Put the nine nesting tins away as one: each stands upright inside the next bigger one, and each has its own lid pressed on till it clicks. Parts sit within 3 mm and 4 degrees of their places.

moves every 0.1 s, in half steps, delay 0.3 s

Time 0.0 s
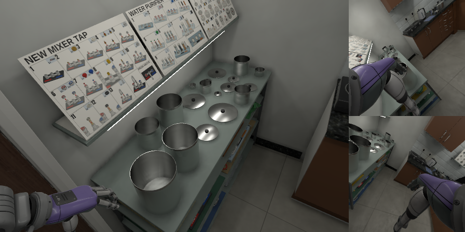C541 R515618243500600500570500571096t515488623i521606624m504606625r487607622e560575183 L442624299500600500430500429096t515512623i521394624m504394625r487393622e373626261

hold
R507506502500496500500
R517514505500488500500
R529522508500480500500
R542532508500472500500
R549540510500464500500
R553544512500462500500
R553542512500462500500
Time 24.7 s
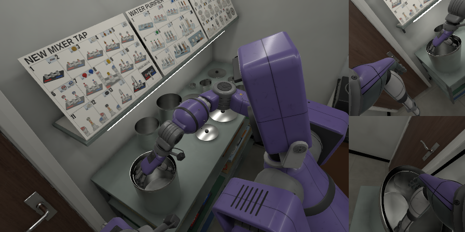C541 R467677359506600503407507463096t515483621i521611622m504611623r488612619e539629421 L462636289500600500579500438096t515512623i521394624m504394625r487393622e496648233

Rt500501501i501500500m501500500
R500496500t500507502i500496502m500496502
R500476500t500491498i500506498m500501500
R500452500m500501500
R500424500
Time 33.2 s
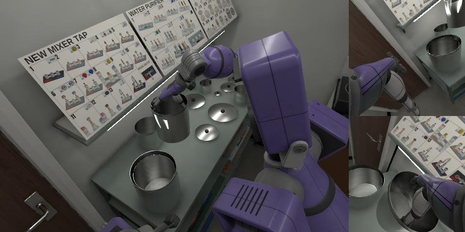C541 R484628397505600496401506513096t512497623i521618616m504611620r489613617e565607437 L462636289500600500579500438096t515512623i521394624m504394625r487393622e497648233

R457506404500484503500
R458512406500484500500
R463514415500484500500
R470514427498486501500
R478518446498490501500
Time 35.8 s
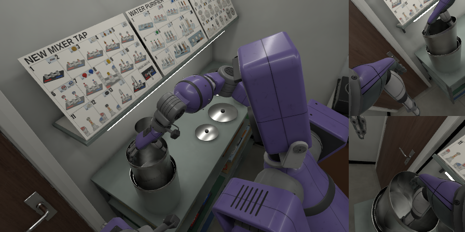C541 R468649360505600498401504489096t512497623i521618616m504611620r489613617e541613419 L462636289500600500579500438096t515512623i521394624m504394625r487393622e496648233

R502590499
R502578499
R500564500
R500546500
R500532500
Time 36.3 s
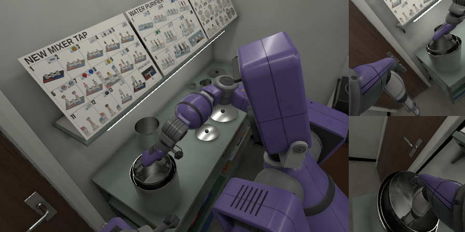C541 R468673360505600498401504489096t512497623i521618616m504611620r489613617e539625421 L462636289500600500579500438096t515512623i521394624m504394625r487393622e496648233

R500520500501500502500t503484496i500492506m500497504r498496504
R500510500t503502502i500482510m500493505
R499502498t503517503i500476510m500490505
Rt502531502i500475506m500489502
R499502498503500500500t500487498i500506498m500504500
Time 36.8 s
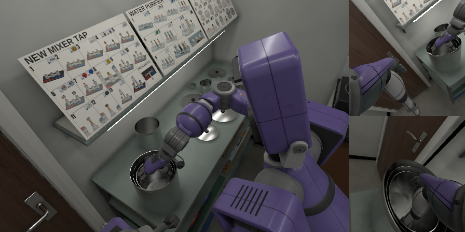C541 R467682360504600498401504489096t514493623i521610622m504607624r488609621e539630422 L462636289500600500579500438096t515512623i521394624m504394625r487393622e496648233

R499502498m500508499
R499502498
hold
R500500500t501494498
Rt501493498m500502499r500501499
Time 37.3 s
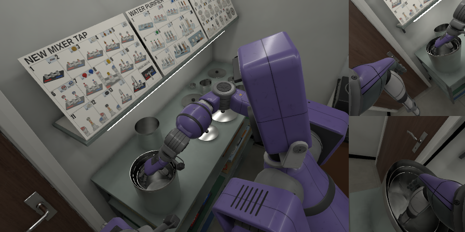C541 R467682360503600500401503489096t515492624i521606624m504606625r487608621e538630421 L462636289500600500579500438096t515512623i521394624m504394625r487393622e496648233

Rt501492497m500503499
Rt501491497
Rt501490496m499504499r500502499
R499500498t501488496
R498500497t502487495r500503499
Rm499505498
Rt502498499i500497501m500499499r500496500
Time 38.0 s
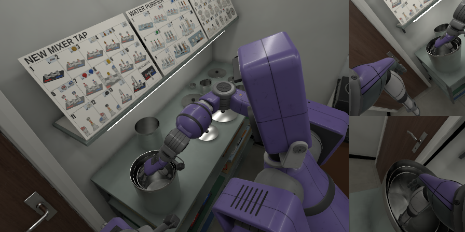C541 R467682360503600500401503489096t514492624i521607624m504606625r487607621e538630421 L462636289500600500579500438096t515512623i521394624m504394625r487393622e496648233

R500498500t501502500i500495502m500495500r500493501
Rt501503500m500495500
hold
Rt500500501i500498500m500499500
Rt500513503i500493502m500496501r500499500
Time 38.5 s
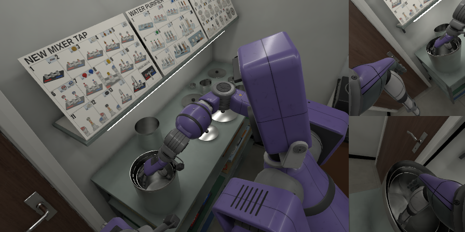C541 R467682359503600500401503489094t515493624i521603625m504601625r488601622e538629421 L462636289500600500579500438096t515512623i521394624m504394625r487393622e496648233

Rt500499500i500499500m500499500
Rt500498499i500499499
Rt500492498i500503498m500504499r500502500
R502500499t500492497i501509497m500507499r500507499
Rt500490497i501512496m500509499r500509499
Rr500507499
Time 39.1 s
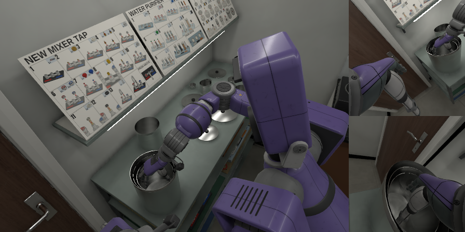C541 R467682359504600500401504489086t515496625i520596627m504599625r488599622e538629421 L462636289500600500579500438096t515512623i521394624m504394625r487393622e496648233

Rt500492498i500508497m500506499
Rt500491497
Rt501490497m500505499r500501499
Rt501489495m500506498
Rt501487495r500502499
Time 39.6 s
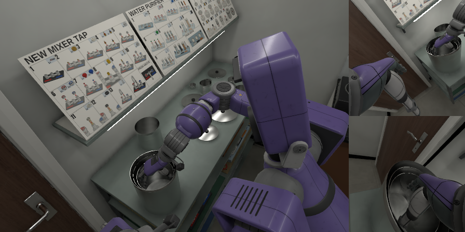C541 R467682359503600500401503489096t514492624i521604625m504606625r488608621e538629421 L462636289500600500579500438096t515512623i521394624m504394625r487393622e496648233

Rt502486494m500507498
Rt502484493
Rt502482492m500508497r499503499
Rt502480491
Rm500509497
Rt503481491r499504499
